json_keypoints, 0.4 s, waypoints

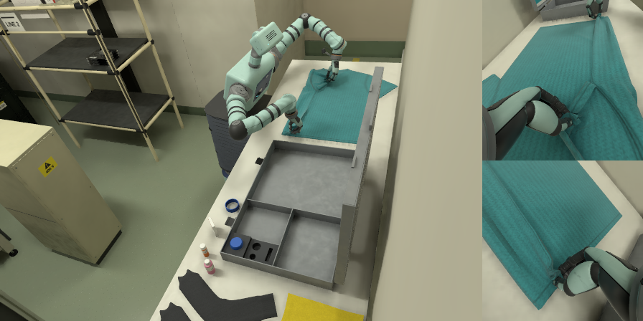R 424 -204 27, -49 -7 -87, 83 27 -49, 0, tips 14 36 103, 18 48 105, 4 45 103. L 429 302 38, -52 -8 -85, -68 65 35, 1, tips 13 -35 103, 18 -49 105, 4 -48 105. Base. Camera 1085 -1440 1173, -47 56 -68, 85 51 -17
{"right": {"points": [482.1, -194.7, 131.9, 415.5, -206.3, 32.2, 432.2, -201.0, 22.5], "thumb": [13.9, 35.9, 102.6], "index": [17.9, 47.7, 104.7], "middle": [3.9, 45.4, 103.4]}, "left": {"points": [490.4, 311.3, 140.1, 421.4, 308.4, 41.4, 435.8, 294.6, 34.0], "thumb": [13.1, -34.5, 103.1], "index": [17.7, -48.7, 105.0], "middle": [4.0, -48.1, 104.6]}, "base": [0.0, 0.0, 0.000]}

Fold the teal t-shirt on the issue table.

{"right": {"points": [484.7, -194.1, 131.5, 417.2, -205.1, 32.3, 433.8, -199.7, 22.5], "thumb": [13.9, 43.9, 99.6], "index": [16.9, 39.7, 101.7], "middle": [3.9, 44.4, 103.4]}, "left": {"points": [492.4, 312.0, 139.7, 423.9, 308.8, 40.7, 437.5, 295.7, 33.8], "thumb": [14.1, -44.6, 99.1], "index": [16.7, -40.7, 102.0], "middle": [4.0, -45.1, 102.7]}, "base": [0.2, -0.1, 0.000]}
